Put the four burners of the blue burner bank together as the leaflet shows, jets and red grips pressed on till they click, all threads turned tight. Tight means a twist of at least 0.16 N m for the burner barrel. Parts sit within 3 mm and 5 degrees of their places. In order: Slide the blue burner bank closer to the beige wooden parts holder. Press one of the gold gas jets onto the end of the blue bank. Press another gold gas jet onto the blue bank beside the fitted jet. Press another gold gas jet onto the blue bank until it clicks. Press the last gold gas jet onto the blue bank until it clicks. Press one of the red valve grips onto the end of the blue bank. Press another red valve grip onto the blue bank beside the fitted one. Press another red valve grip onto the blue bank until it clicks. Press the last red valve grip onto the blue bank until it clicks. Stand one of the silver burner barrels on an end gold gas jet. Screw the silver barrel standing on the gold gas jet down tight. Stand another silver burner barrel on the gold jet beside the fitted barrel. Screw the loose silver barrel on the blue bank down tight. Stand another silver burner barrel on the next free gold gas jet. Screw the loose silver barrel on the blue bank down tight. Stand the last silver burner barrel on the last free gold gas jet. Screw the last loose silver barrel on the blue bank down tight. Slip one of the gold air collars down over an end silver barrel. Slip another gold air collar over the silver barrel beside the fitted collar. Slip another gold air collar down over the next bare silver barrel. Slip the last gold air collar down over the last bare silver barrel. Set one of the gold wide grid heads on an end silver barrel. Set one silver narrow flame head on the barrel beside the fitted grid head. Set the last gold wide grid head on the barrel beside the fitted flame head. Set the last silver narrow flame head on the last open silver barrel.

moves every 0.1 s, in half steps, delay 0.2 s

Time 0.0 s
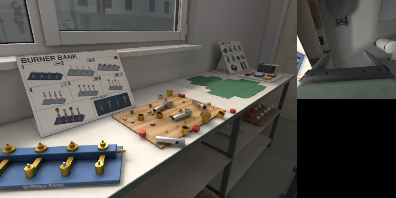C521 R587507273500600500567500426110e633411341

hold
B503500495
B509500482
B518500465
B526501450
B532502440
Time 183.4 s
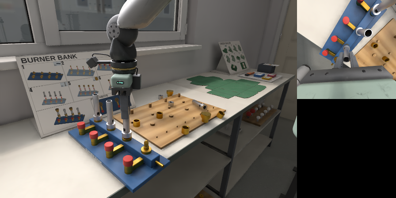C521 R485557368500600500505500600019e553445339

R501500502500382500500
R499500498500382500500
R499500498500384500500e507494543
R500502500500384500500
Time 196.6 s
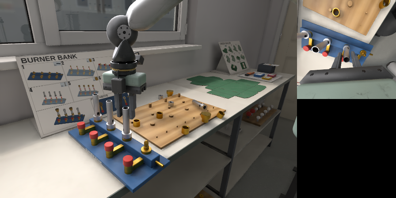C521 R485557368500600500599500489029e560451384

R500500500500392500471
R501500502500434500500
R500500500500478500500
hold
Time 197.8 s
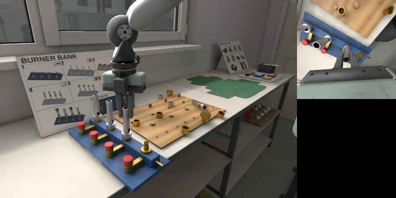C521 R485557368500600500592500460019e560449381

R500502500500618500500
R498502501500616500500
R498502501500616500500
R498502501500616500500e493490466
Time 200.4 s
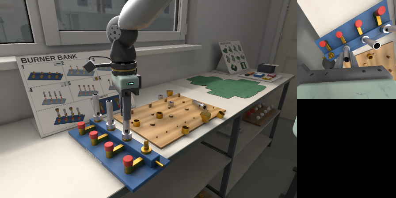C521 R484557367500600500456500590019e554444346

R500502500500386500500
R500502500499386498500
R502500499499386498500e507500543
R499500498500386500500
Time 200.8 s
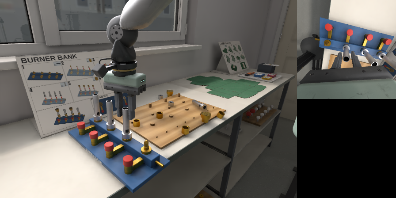C521 R485558368500600500403500524029e555443353

R500500500500386500500
R500500500500386500500
R500500500500388500500
R500500500499388498500e507506543
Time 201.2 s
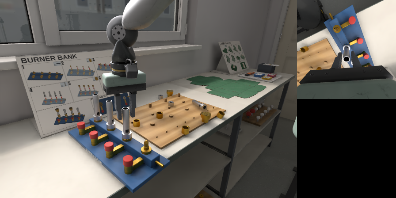C521 R485557368500600500420500440029e556444362

R502500499499386498500
R501500502500386500500
R500500500500386500500
R500502500500386500500
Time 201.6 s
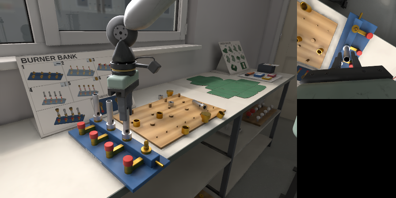C521 R485557368500600500495500400029e558445371

R500502500500386500500e507516543
R499500498500386500500
R500500500500386500500
R500500500500386500500
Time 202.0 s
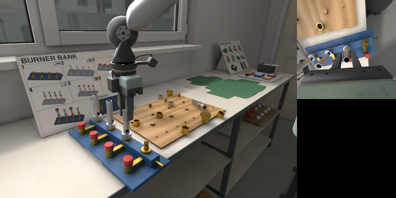C521 R485557368500600500574500433029e559449380

R500500500500394500471
R498500501500436500500
R500500500500480500500
hold
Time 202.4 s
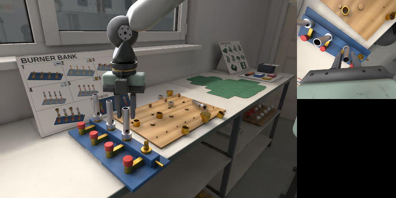C521 R485557368500600500600500507019e560452386

R500500500500508500500
R500500500500546500500
R500500500500588500500e496488478
R500500500500606500500
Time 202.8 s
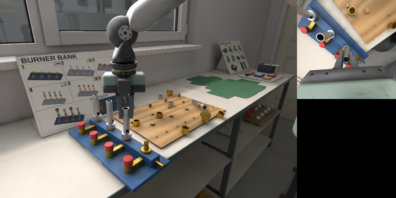C521 R485557368500600500600500503019e560451384

R500500500500606500500
R500500500500606500500
R500500500500608500500
R500500500500608500500
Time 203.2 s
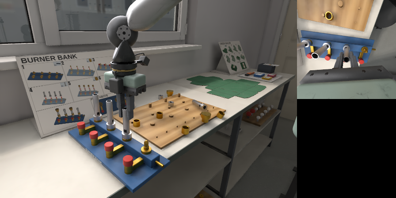C521 R485558368500600500573500431019e559447377

R498500501500608500500e494490469
R498500501500608500500
R498500501500608500500
R499500503500606500500
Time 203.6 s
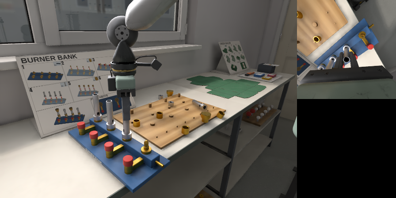C521 R485558368500600500497500400019e557445369

R499500503500606500500
R499500503500608500500
R499500503500608500500e496498469
R499500503500608500500
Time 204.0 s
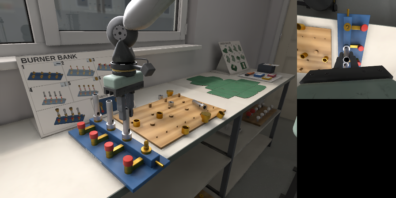C521 R485558367500600500425500434019e556444361

R499500503500608500500
R499500503500606500500
R501500502500608500500
R501500502500608500500e494502469
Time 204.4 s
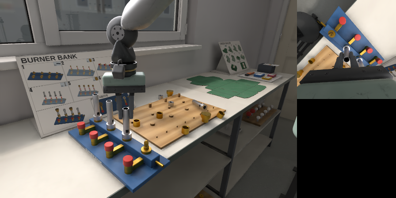C521 R485558367500600500401500511019e555444353

R502500504500608500500
R502500504502608499500
R500500500502608499500
R498500501500610500500
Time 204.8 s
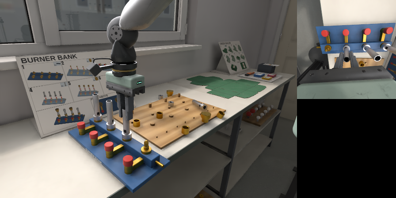C521 R485558368500600500441500580020e553444345

R498500501500604500500
R499500503500564500500
R501500502500522500500
hold
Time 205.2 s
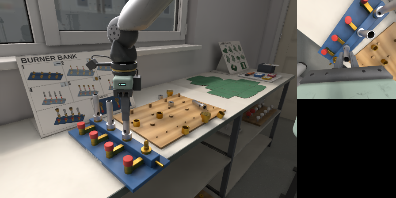C521 R485558368500600500512500599020e552446338

hold
R501500502500500500513
hold
hold
